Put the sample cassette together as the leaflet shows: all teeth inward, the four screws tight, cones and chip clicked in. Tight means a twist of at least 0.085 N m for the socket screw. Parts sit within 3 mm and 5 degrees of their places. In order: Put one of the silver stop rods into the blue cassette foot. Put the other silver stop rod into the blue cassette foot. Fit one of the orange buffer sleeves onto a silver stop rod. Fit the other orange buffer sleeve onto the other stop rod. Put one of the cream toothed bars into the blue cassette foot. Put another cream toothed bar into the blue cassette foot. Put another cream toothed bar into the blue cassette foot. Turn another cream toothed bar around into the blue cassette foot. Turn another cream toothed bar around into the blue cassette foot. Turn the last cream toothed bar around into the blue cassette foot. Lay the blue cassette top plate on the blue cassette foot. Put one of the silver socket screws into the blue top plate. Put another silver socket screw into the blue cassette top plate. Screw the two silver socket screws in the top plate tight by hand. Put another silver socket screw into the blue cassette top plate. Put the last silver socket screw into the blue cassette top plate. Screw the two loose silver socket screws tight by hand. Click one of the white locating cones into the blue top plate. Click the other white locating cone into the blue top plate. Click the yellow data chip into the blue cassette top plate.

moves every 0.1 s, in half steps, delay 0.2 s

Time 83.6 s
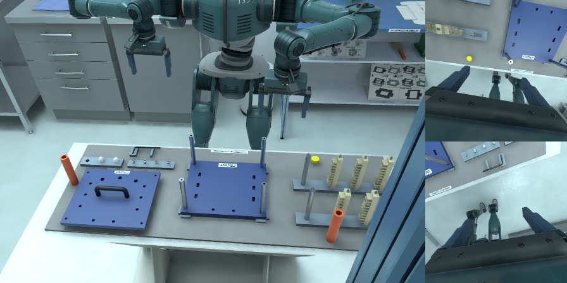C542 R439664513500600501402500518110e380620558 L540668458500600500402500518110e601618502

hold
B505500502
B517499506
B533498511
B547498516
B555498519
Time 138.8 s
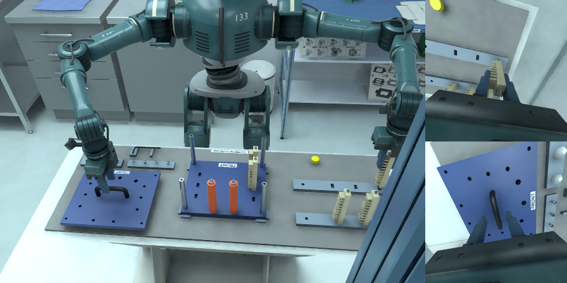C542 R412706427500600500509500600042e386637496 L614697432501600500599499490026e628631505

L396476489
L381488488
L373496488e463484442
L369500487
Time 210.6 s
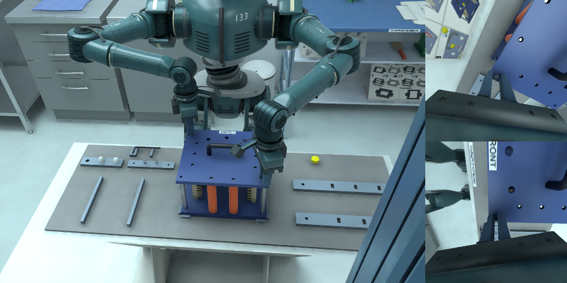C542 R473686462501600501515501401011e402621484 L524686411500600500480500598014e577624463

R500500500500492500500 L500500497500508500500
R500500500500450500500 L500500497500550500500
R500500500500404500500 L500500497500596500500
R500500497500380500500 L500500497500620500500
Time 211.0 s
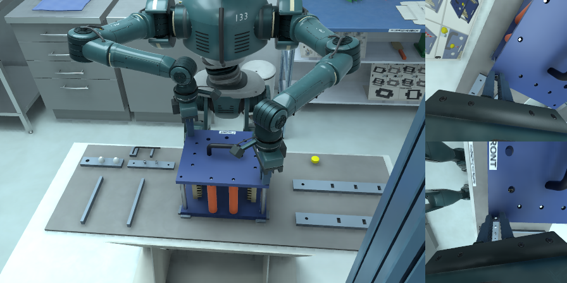C542 R473686462501600501518501402017e402621484 L524686411501600500481500598009e577624463

R500500497500376500500 L500500497500626500500
R501500498500376500500 L500500497500626500500
R500500500500376500500e501504498 L498500499500626500500
R500500500500376500500 L498500499499626502500
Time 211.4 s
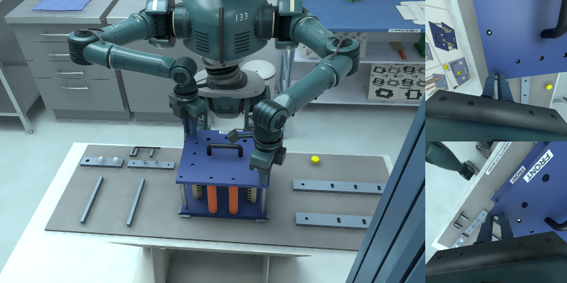C542 R473686461500600501581500442017e401623484 L524686411501600500555499584009e577625463

R500500500500374500500 L498500499499626502500
R500502500500374500500 L498500499500624500500
R500500500498376499500e500504500 L498500499500624500500e502500501
R500500500498376499500 L498500499500626500500
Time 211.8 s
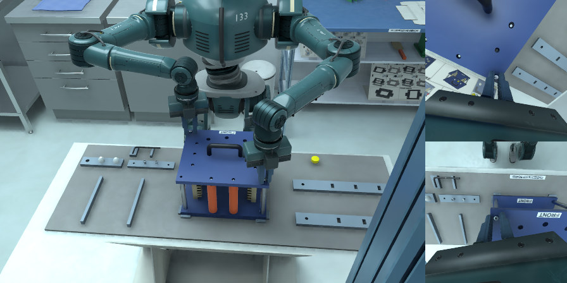C542 R473686461500600501596500527017e402624484 L524686411501600500600499509009e578626463

R500500500500376500500 L500500500500626500500
R500502500500374500500 L500500500500624500500
R500500500500374500500 L500500500502624501500
R500500500500376500500e500502500 L500500500502624501500
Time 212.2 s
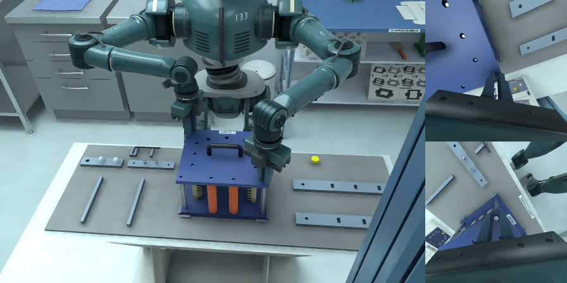C542 R473686462500600501539500592017e401626484 L524686411501600499569499427009e578627463

R500500500500376500500 L500500500500624500500
R500500500500376500500 L500500500500626500500
R500500500500376500500 L500500500500626500500
R500500500500376500500e496500502 L500500500500624500500
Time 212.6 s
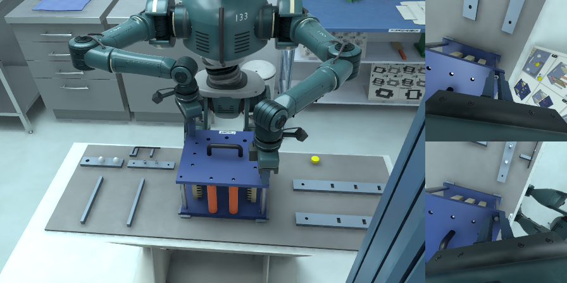C542 R473686461500600500452500588017e401627484 L524686411500600500486500401009e578628463

R500500500500376500500 L500500500500624500500
R499498502500374500500 L500500500500624500500e502498501
R499500502500374500500 L501500498500624500500
R500500500500376500500 L501500498500624500500
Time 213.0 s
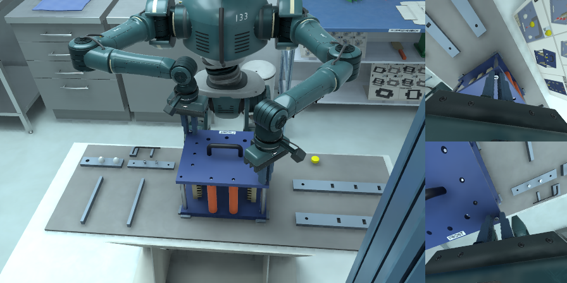C542 R473686462500600500401500517017e401627484 L524686411500600500414500449009e578629463

R500502500500384500500 L501500498500618500500
R501500498500426500500 L501500498500576500500
R500500500500470500500
L501500498500504500500
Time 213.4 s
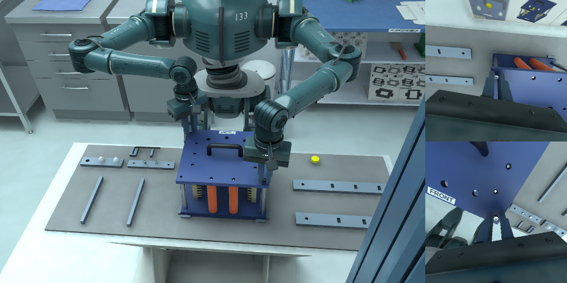C542 R473686462501600501424501435017e401629484 L524686411500600500406500534009e578629463

hold
hold
R500500497500502500483 L501500498500500500510
L501500498500500500508
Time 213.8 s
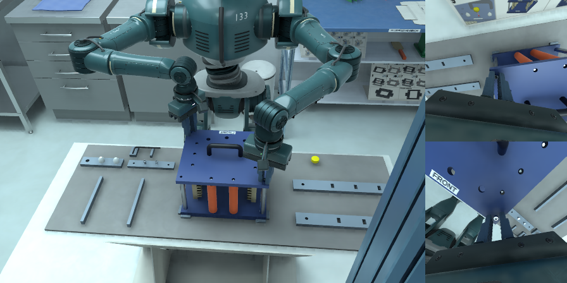C542 R473686462501600501434501425017e401629484 L524686411500600500411499546009e578629463

R500500500500500500500
hold
R498500499500526500500 L499500502500472500500
R498500499500574500500 L499500502500424500500
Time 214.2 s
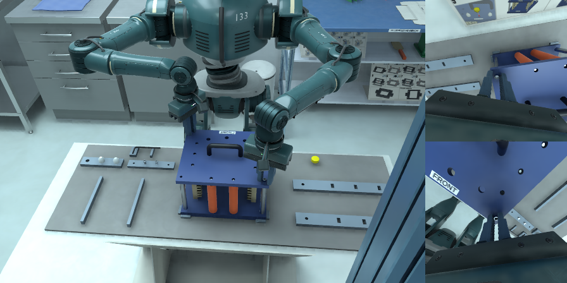C542 R473686462501600501433501425009e401629484 L524686411500600500411499546017e578629463

R500500500499610502500e500492500 L500500500500390500500
R500500500499624502500 L500500500500378500500
R500500500500626500500 L500500500500376500500
R501500498500624500500e503492500 L500500500500374500500e498492499
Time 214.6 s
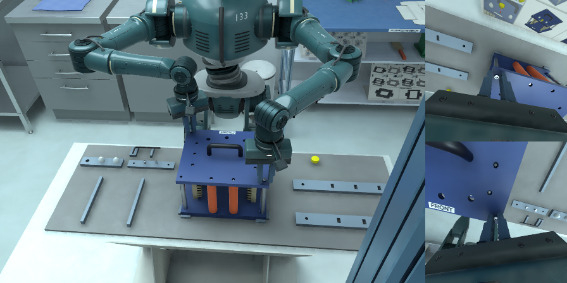C542 R473686462500600500404501473009e401629484 L524686411500600500400500491017e579629463

R501500498500624500500 L498500499500374500500
R501500498500626500500 L497500500500376500500
R501500498498626499500 L500500500500376500500
R501500498498626499500e499490502 L500500500500374500500
